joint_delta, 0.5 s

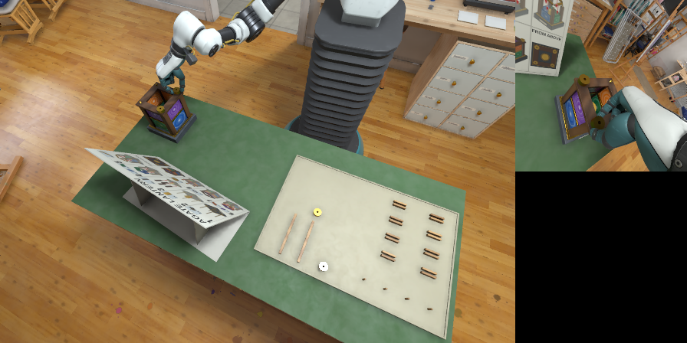R joints 30 41 87 12 -90 43, 503 -562 172, -2 -1 -100, 61 -79 0, 11, tips 16 29 125, 15 64 126, 7 45 69, -10 42 62, -21 40 56. Torso joints 352. Base. Camera 1047 -35 823, -43 -19 -88, -33 94 -4

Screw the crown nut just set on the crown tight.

R501500499500500500499t483503500i516498500m500500499r500500500l500500500 B500500500
